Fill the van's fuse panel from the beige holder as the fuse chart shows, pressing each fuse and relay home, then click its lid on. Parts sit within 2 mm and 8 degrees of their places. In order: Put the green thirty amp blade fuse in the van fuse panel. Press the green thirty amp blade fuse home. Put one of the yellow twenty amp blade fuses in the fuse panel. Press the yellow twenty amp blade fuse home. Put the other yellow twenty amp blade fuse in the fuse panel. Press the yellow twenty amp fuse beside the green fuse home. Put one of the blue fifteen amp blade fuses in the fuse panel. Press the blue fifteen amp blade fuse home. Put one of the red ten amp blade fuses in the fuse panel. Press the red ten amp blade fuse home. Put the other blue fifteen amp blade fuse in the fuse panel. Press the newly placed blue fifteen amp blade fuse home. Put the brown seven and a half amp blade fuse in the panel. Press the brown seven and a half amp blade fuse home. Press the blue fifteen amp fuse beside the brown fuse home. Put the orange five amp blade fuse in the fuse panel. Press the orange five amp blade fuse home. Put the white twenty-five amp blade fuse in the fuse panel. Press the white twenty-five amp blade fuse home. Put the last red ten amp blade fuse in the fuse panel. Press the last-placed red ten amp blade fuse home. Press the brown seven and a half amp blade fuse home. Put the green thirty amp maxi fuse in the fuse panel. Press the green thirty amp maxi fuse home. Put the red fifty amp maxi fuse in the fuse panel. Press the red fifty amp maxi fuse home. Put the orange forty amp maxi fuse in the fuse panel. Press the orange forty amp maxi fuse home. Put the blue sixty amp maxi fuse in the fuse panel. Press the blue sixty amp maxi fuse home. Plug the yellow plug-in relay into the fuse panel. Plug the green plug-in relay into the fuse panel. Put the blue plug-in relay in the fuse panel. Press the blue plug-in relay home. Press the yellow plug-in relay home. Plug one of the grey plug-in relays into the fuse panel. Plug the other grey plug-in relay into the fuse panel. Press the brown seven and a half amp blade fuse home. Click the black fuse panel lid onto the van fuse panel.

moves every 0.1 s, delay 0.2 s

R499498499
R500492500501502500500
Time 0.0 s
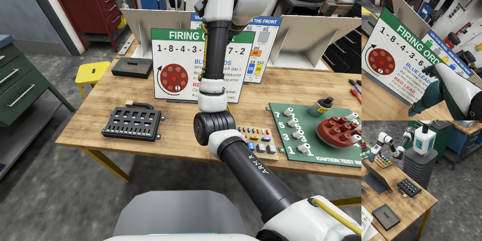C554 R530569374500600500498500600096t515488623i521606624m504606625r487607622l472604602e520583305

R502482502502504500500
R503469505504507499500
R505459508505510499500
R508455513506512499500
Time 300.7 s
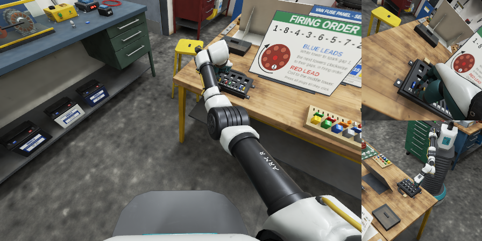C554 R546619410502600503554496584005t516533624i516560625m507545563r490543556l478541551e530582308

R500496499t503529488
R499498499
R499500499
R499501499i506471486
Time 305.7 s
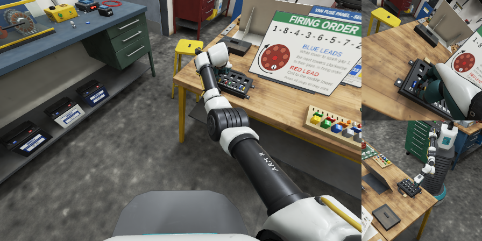C554 R546620411502600505554495584004t515534623i516561625m507545563r490543556l478541551e530583308

R498514496
hold
hold
R498510497
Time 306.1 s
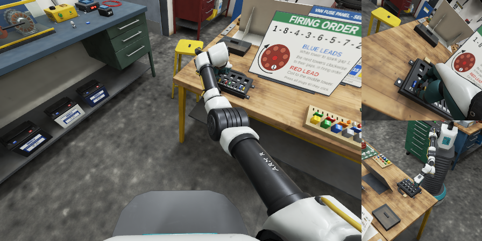C554 R546620411502600505554495584003t515534623i516561625m507545563r490543556l478541551e530583308

R499507498
R499503499
R499500500
R499499499
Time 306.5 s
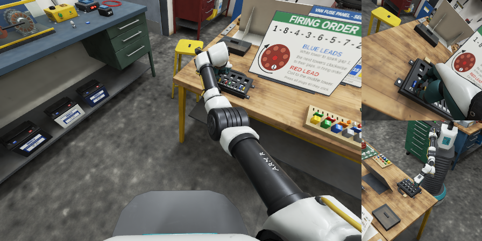C554 R546620410502600504554496584004t515534623i516561625m507545563r490543556l478541551e530582308

hold
R499499498
hold
hold
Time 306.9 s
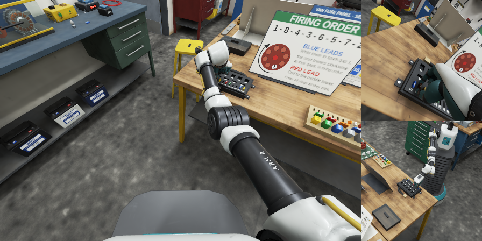C554 R546620410502600503554496584004t515534623i516561625m507545563r490543556l478541551e530582308

R498501498
R498502498
R498503497
R498504496
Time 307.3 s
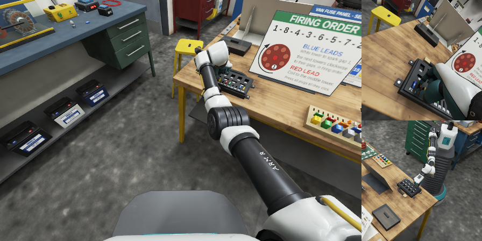C554 R546620410502600503554496584004t515534623i516561625m507545563r490543556l478541551e530582308

R498506496
R498507496
hold
R498507497
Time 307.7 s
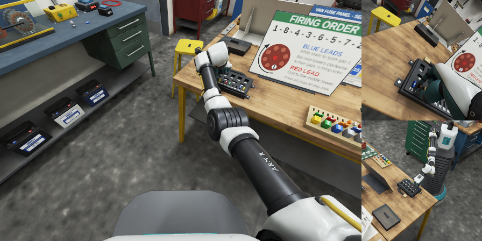C554 R546620410502600504554496584004t515534623i516561625m507545563r490543556l478541551e530583308

hold
hold
R498505497
R499503498
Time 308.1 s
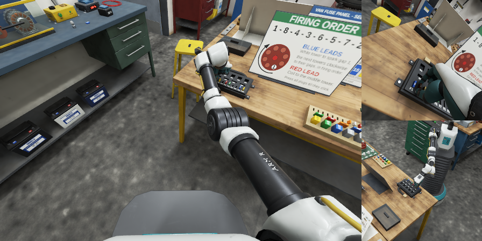C554 R546620410502600504554496584003t515534623i516561625m507545563r490543556l478541551e530583308

R499501498
R499499499
hold
hold
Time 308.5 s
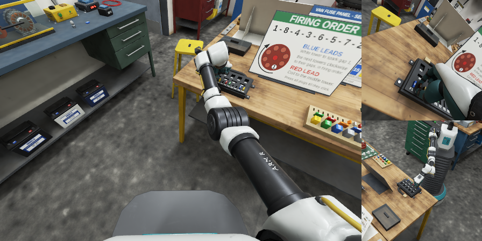C554 R546620410502600503554496584004t515534623i516561625m507545563r490543556l478541551e530582308

hold
Rt502520493i503479492
Rt499500500i500499500
Rt500498500i500502500
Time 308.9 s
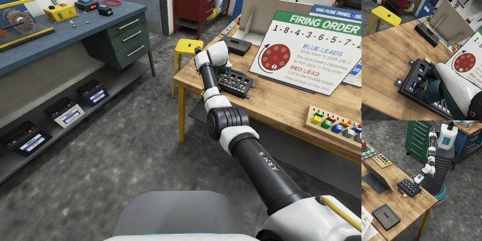C554 R546620410502600503554496584004t515534624i515561625m507545563r490543556l478541551e530582308

Rt500496500i500504500
Rt500494500i500505500m500500502r500499502l500499502
Rt501493500m500499505r500496503l501497503
Rt501493501i500501500m500500506r500499505l501498505
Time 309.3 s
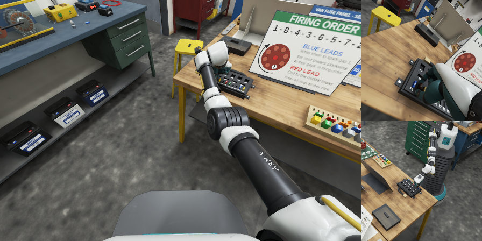C554 R546620410502600503554496584008t515532624i515565626m507545563r490543556l478541551e530582308

Rt501494501m499500506r500499503
R499498498t500495501r500500506
R499496498l500500502
R499492499t500497501m500500502r500500504
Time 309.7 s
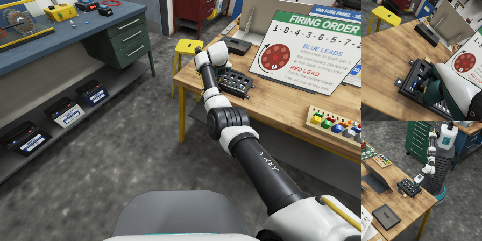C554 R546620410502600503554496584013t515527624i515567626m506544570r490541561l479539556e530582308

R499487499502500499500t500502501m500500502r500500502l500500502
R499486499t500503500m500500502
R499491499m500500502l501500502
hold
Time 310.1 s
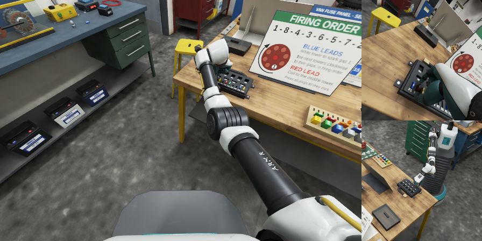C554 R546617410502600504554495584015t515525625i515567626m506544573r490540566l478539558e529583307

R500497499
hold
Rt500505500i500494500
hold
